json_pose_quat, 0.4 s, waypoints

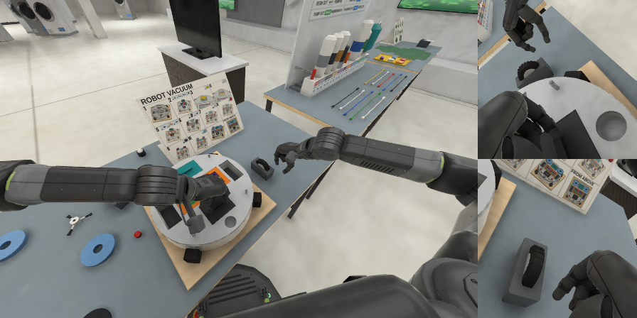R 442 -261 898, -2 6 -100, 96 26 0, 19, tips 15 23 124, 15 70 126, 7 44 74, -10 40 66, -22 39 60. L 321 0 920, -1 -1 -100, -50 87 0, 21, tips 15 -22 124, 15 -72 125, 7 -45 63, -10 -42 56, -22 -42 51. Base. Head -11 46. Camera 91 -18 1380, 65 -14 -75, -20 -98 1
{"right": {"position": [0.442, -0.261, 0.898], "rotation": [0.027, -0.606, -0.794, -0.020], "gripper": 0.019, "thumb": [0.015, 0.023, 0.124], "index": [0.015, 0.070, 0.126], "middle": [0.007, 0.044, 0.074], "ring": [-0.010, 0.040, 0.066], "little": [-0.022, 0.039, 0.060]}, "left": {"position": [0.321, 0.000, 0.920], "rotation": [0.006, 0.258, -0.966, 0.004], "gripper": 0.021, "thumb": [0.015, -0.022, 0.124], "index": [0.015, -0.072, 0.125], "middle": [0.007, -0.045, 0.063], "ring": [-0.010, -0.042, 0.056], "little": [-0.022, -0.042, 0.051]}, "base": [0.000, 0.000, 0.000], "head": [-0.201, 0.800]}

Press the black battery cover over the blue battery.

{"right": {"rotation": [0.027, -0.606, -0.795, -0.020], "index": [0.015, 0.070, 0.125], "ring": [-0.010, 0.040, 0.067], "little": [-0.021, 0.039, 0.059]}, "left": {"position": [0.320, 0.001, 0.926], "rotation": [0.006, 0.258, -0.966, 0.003], "gripper": 0.025, "thumb": [0.015, -0.019, 0.124], "index": [0.015, -0.073, 0.125], "ring": [-0.010, -0.041, 0.057], "little": [-0.021, -0.041, 0.052]}}
